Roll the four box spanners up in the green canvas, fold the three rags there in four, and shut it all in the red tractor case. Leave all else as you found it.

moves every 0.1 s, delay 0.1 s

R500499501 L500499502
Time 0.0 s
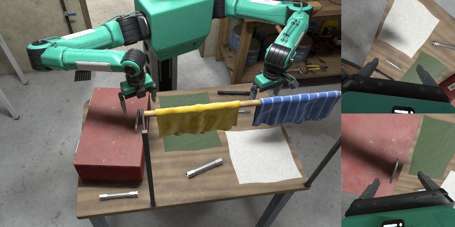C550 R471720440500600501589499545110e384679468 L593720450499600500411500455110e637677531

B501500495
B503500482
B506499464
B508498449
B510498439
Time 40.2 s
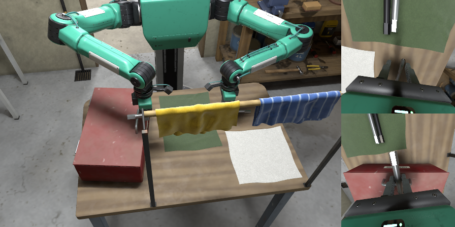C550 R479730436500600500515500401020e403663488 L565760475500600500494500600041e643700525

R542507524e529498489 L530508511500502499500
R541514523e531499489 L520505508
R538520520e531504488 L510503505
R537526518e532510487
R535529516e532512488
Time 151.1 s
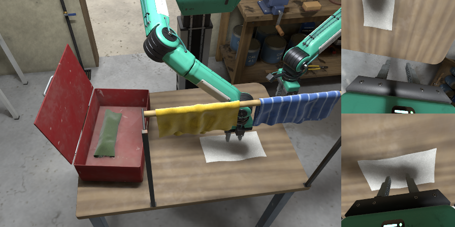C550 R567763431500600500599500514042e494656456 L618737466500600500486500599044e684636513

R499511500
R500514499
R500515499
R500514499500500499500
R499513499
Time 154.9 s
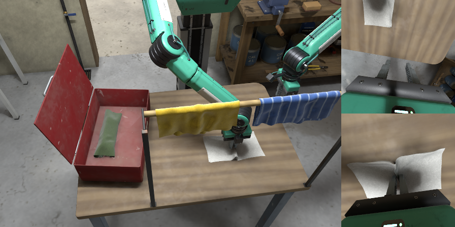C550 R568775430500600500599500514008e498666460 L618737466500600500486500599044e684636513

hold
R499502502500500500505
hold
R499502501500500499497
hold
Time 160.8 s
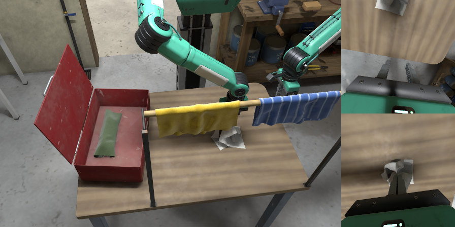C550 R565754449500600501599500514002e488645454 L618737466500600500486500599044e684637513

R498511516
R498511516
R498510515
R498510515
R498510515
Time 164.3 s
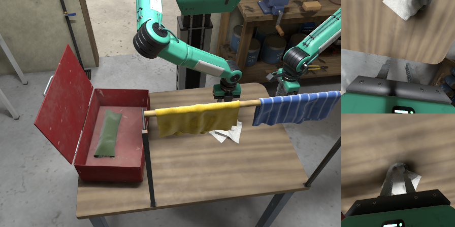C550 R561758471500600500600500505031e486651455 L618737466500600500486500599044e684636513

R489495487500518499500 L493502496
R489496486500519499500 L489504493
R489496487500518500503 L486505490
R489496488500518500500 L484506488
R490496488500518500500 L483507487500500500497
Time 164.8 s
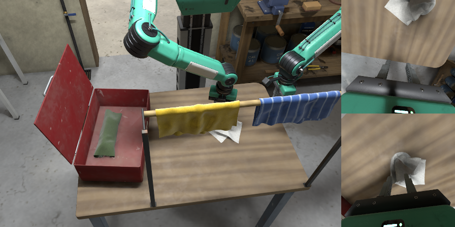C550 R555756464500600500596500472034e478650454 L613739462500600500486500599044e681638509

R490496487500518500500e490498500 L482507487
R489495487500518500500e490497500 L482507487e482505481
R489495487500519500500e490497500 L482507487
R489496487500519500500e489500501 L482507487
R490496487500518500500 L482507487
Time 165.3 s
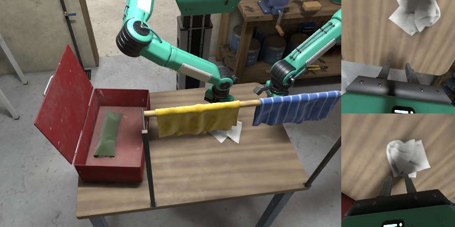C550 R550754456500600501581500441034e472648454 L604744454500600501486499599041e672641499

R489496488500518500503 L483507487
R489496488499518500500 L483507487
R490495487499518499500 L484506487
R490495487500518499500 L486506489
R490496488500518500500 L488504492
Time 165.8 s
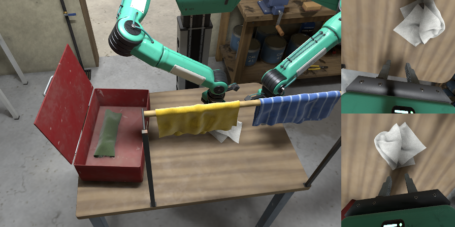C550 R545752449501600500557499418037e466648455 L596748447500600501486499599041e663645492

R490496488500518500500 L492502495
R490495488500518500503 L496501498
R490495487500518500500
R491496488500517500500
R492497491500514500500
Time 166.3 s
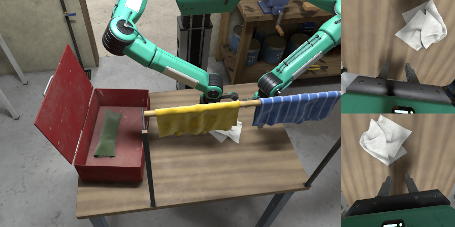C550 R540750441501600500526500404040e461648456 L593749444500600500486500599041e660647489

R494498494499509500500
R497498497499505500500
hold
L500499501
R499499501
hold
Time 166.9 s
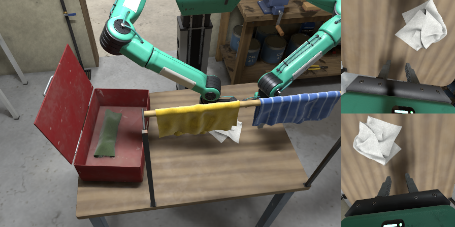C550 R538749439501600500514500401040e458648456 L593749444500600500486500599041e660647489

hold
R498499501 L498501501500502500500
R495499501 L495503500500504500500
R491499501e495498501 L491506500500507500500
R487499501e494497501 L488509499500510500500
R484499500 L485512499499513499500
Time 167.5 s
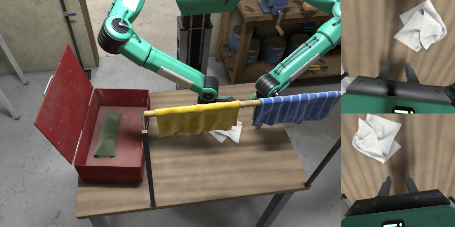C550 R535749439501600500514499401040e457647456 L590751444500600501493499600041e658648488

R482499500 L483513499499515500500
R482499500 L482513498500516500500e480509490
R485499500 L482514498500516500500
R489499500 L482514498500515500500
R492499501 L483515499500515500500
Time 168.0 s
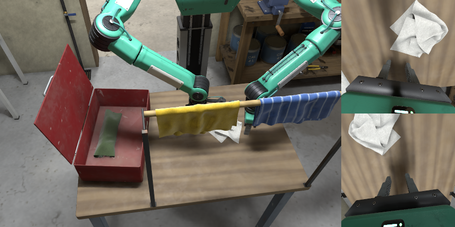C550 R527749438501600499515499401040e450646458 L581759443500600500521500598041e649652484

L483514499500515500500
L485512499500514500500
L488509499499511500500
L491507500499508500500
L495503500500505500500
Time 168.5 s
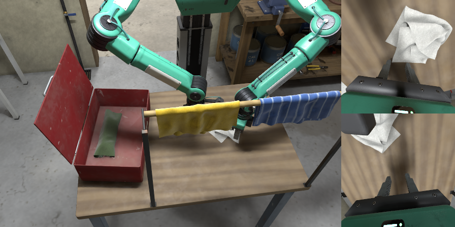C550 R525749438501600500515499401040e448646459 L574766442500600500543500590041e641658481

hold
L500499501
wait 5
R501500501 L501499501
hold
hold
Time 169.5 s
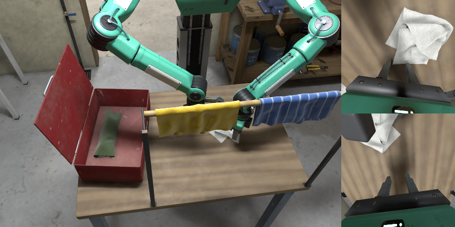C550 R525749438501600500515500401040e448646459 L573767441500600500547500589041e639659481

hold
L501503501
L501507501500501499500
L501511502501502499500e491507498
L501513502501502499500
L502512501501501499500
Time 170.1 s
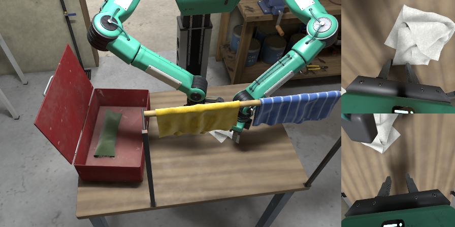C550 R526749438501600500515499401040e448646459 L573770442501600501548499588041e638660480

L501509501501501500500
L501506501
L500505501
L500504501
L500503501
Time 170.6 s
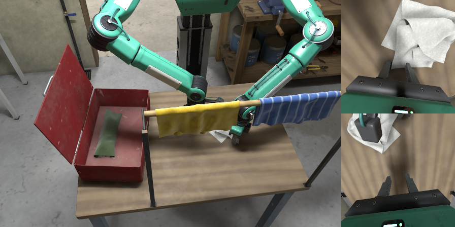C550 R525749438501600500515499401040e448646459 L574775442501600503549497587041e636664481

hold
L500503501
hold
hold
L501502502500500500495
L502502503
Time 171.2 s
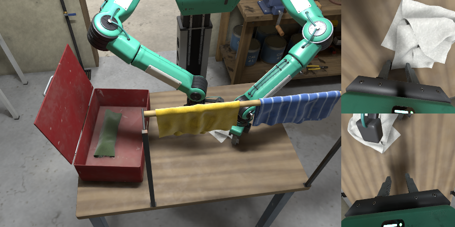C550 R526749438501600500515499401040e448646459 L573775442501600502549498587041e636664481

L502501504500500499493
L502501505
L502502504500500500496
L503502505500500500492
L503502505
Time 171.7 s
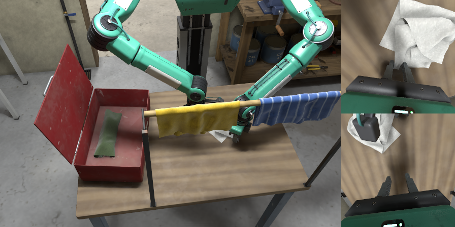C550 R525749438501600500514499401040e448646459 L574775443502600503549497587021e637664481

L502502504500500500493
L502502505
L502502505500500500496
L503502505
L503502504500500500497
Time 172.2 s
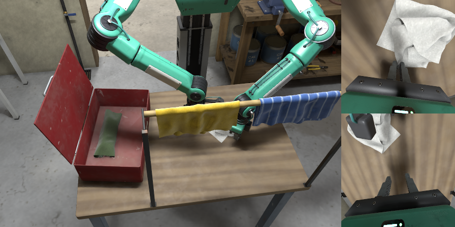C550 R525749438501600500515499401040e448646459 L575775444502600503549497587010e638664481

L503502505
L503502504
hold
L502502503
L502502503500500500497
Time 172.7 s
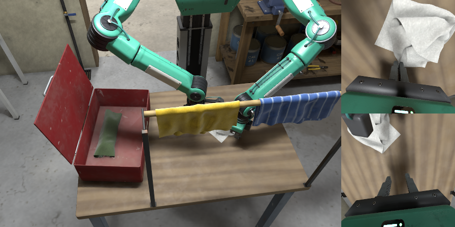C550 R525749438501600500515499401040e448646459 L575775445501600503549497587004e639664482

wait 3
L501501502
L501499502
L502495502
L503491501500499500500
L506490500499496500500e505492500
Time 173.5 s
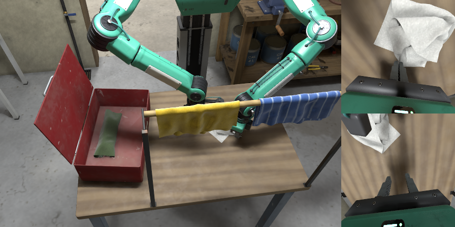C550 R525750438501600500515500401040e448646459 L576774446501600503549497587002e640663482

L511491500499493500500
L517493499499491500500
L520496498500489500500
L522498497500487500500
L523498497499486500500
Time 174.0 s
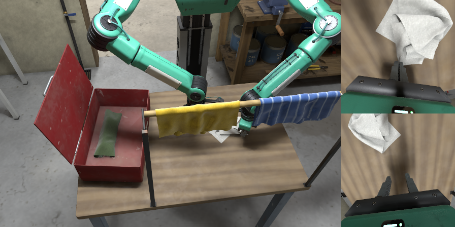C550 R525749438501600500515499401040e448646459 L582771445501600502537498593002e645660484

L523497497499486500500
L523497497499486500500e512498506
L523497497499486500500e512497506
L523497498499486500500e512499507
L523497498499486500500e513499508
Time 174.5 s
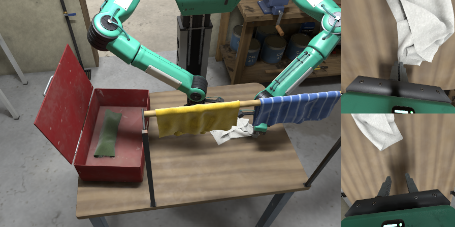C550 R526749438501600500515499401040e448646459 L595770442501600501512499599002e653658487

L523497497499487501500e512498507
L520498497500488501500
L517497498500490500500
L511498499500493500500
L506498500499496500500
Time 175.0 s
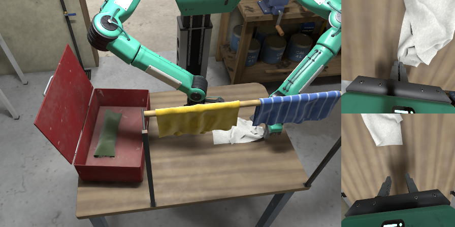C550 R526749438501600500515499401040e448646459 L606769441500600501489499599002e660657492

L503499501
hold
hold
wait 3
L499499500
hold
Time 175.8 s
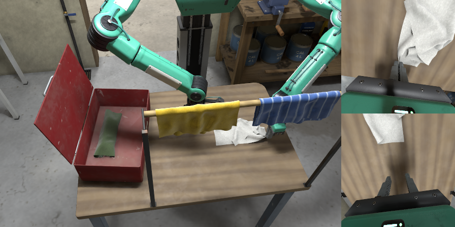C550 R526749438501600500515500401040e448646459 L608769440500600500486500599002e661657492

L499499501500499500500
hold
hold
hold
R503501501
R506503501
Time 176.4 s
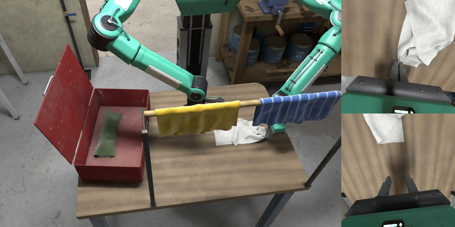C550 R526749438501600500514499401040e448646459 L607769440500600500485500599002e661657492

R512506501
R517510500501500500500
R522513500
R524515499
R525515499500500500500
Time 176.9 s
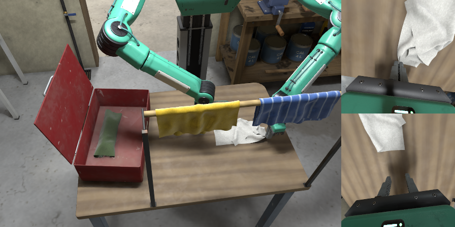C550 R534755438500600501515501401040e455650457 L607769440500600500485500599002e661657492

R525515500
R525515500500500500500
R525516500e531513499
R523514499500500500500e529513500
R521513500
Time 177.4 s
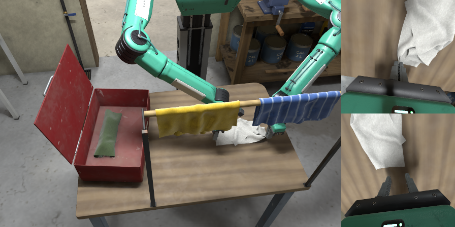C550 R548764437500600502515502401040e470658456 L607769440500600500485500599002e661657492

R517510501
R511506500500500500500
R505503500
R502501500
R500499501500500499500
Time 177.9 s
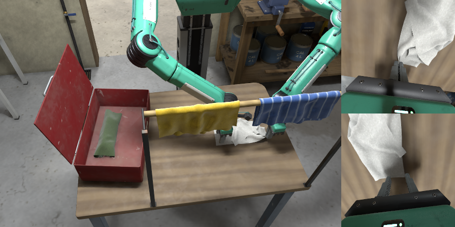C550 R555768437500600502514502401040e479662457 L608769440500600500485500599002e661657492

R499499501
hold
hold
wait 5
R499502501
R499506501
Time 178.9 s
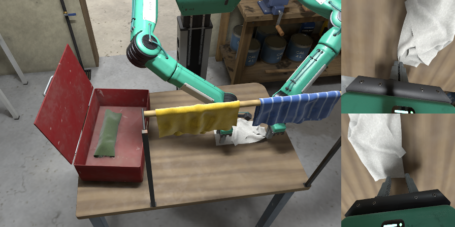C550 R555768437500600502514502401040e479663457 L608769440500600500485500599002e661657492

R499511501
R499513501
R499511501
R499507501
R499505501
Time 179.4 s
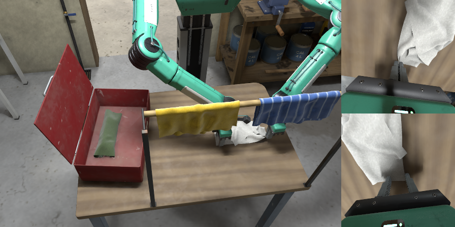C550 R555774437500600503514502401040e480666458 L608769440500600500485500599002e661657492

R499505501
R499503501
R499503501
R499503501
hold
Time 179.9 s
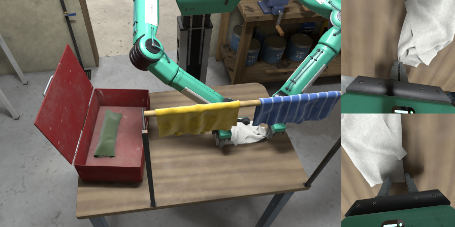C550 R554775437500600502514502401040e481668458 L608769440500600500485500599002e661657492

hold
R499502503500500500494
R499502504
R499502504499500500495
R498502505
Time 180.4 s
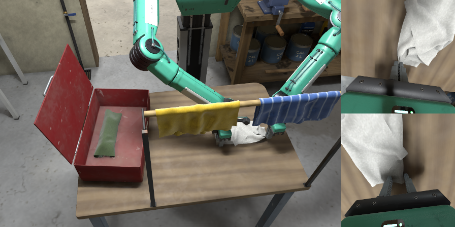C550 R554775437500600503514503401034e481668458 L608769440500600500485500599002e661657492

R498502505500500500495
R498502505
R498502504500500500495
R498502505
R498502505500500500495
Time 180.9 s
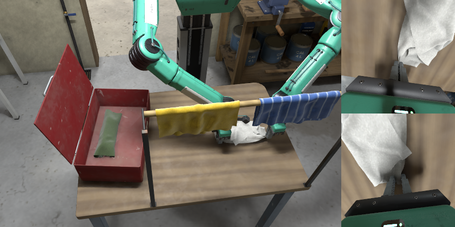C550 R554775439500600502515502401019e480667458 L608769440500600500485500599002e661657492

R498502505
R499502504500500500496
R499502505500500500494
R498502505
R498502505
